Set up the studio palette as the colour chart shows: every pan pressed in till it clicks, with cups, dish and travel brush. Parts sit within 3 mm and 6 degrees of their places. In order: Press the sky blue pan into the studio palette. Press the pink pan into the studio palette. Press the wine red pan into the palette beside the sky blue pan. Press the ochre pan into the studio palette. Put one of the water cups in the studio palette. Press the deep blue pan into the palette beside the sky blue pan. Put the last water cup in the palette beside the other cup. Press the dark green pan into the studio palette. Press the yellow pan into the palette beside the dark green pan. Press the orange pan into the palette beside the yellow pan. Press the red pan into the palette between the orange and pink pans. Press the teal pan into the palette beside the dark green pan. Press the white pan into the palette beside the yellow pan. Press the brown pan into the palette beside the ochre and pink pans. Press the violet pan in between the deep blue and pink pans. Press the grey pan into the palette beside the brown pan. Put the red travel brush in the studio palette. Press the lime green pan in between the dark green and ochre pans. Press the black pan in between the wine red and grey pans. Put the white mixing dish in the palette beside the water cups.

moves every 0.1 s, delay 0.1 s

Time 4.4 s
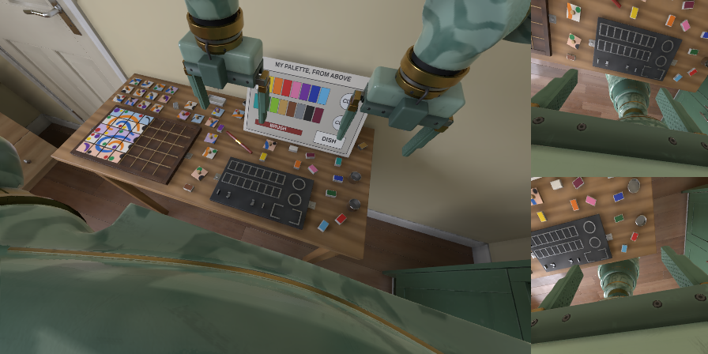C562 R550576304500600499595500470110e611512265 L485571320500600500595500469110e412518319

hold
Re497491499
Re492478497
R499499499e490470494
Re486468494 L499499499
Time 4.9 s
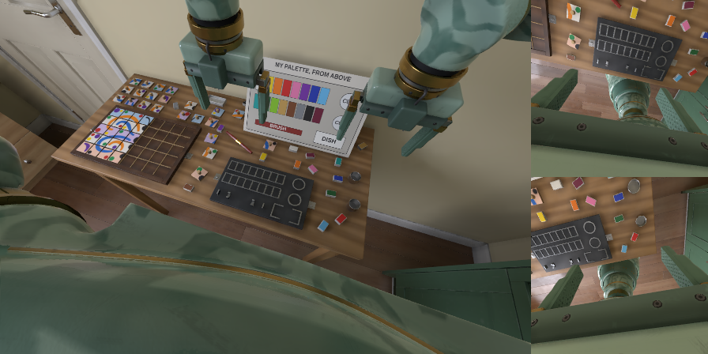C562 R550577304500600499595500470110e609508265 L485571320500600500595500469110e412518319

Re484467493
R496499499500501502460e486476495 L499499500500500500460
R478502495497507512460e500501501 L494500502500498500460
R461504491493513521460 L485500506500494500460
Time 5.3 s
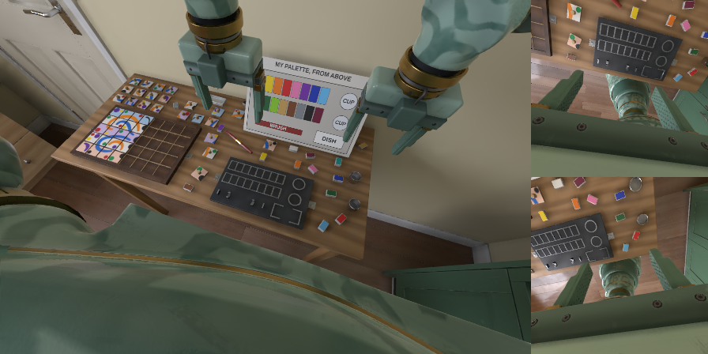C562 R546577303493600497594506465070e604496263 L484571320500600500595500470070e411518319

R453503489490517525467 L468501513500488500474
R450499488488520526500 L452503519500483500500
R449494489486522527500 L443504522500480500500
R450490492483524527500 L440504524500478501500
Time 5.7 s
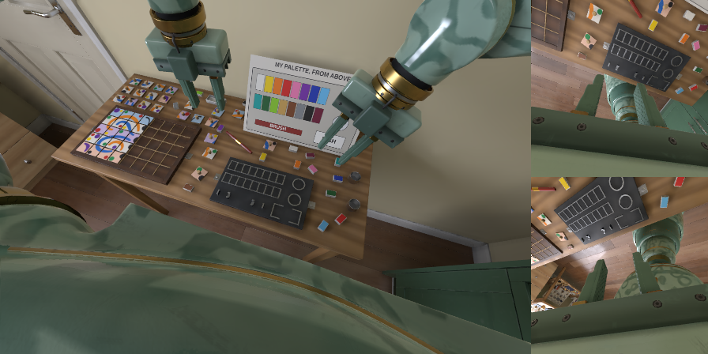C562 R525577299456589488573528438037e609510266 L465572328501600500600499492044e395521309

R454485496480526527500e510534504 L440504524500477501500
R457481500477527528500e508534503 L440505525500478501500
R461478504474529528500 L442505524500479501500
R465477510471530527500 L448504521500481501500
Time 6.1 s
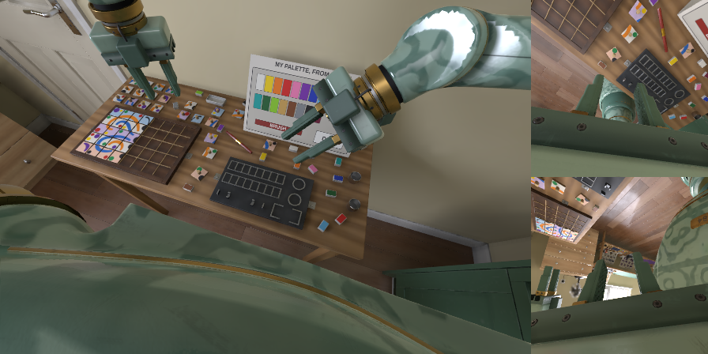C562 R508570298425565487537525410037e611520268 L443574337501600500598499521044e383525299

R472477516468531526500 L465503514500487501500
R480479522466531525500 L481501507500493501500
R488484528464532524500 L492500503
R495489532462532524500
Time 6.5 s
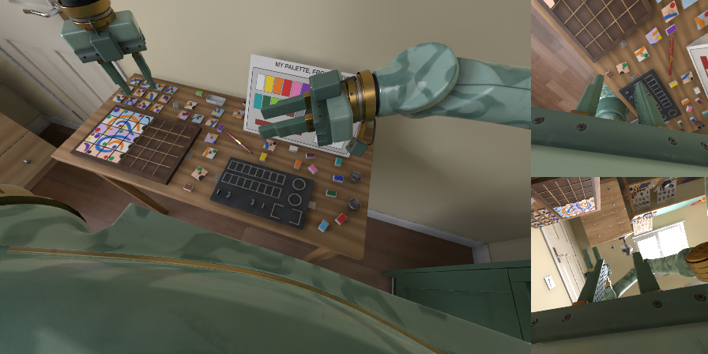C562 R497561307404528508485474405037e612536269 L429575342500600500593500537044e378529292

R502497535460532523500
R508507537459532522500
R514517536458533520500
R520526533458533519500e500518497
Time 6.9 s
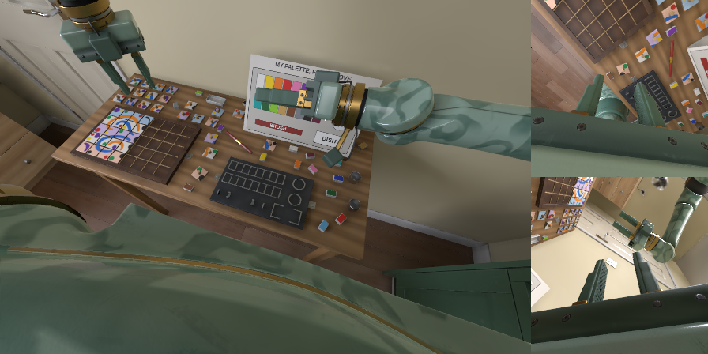C562 R499563323410514541466419452037e612543268 L429575343500600500593500537044e378528292

R524536527458533517500e500522495
R527546520458532516500e499521495
R528552511459532514500e499520495
R529556503460531512500
